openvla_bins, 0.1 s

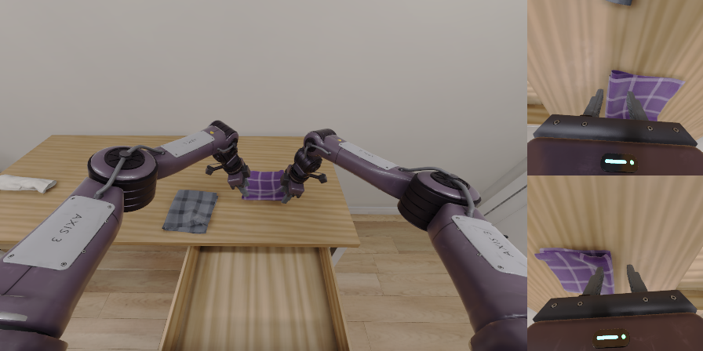R 80 76 769, -28 60 75, 1 78 -62, 42. L -70 53 789, 27 64 72, 0 -74 67, 42. Base. Head 0 45. Camera 1481, 0 -70 -71

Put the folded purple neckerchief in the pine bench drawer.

127 124 132 124 129 127 97 129 129 128 129 128 128 98 128 128 128 128 128
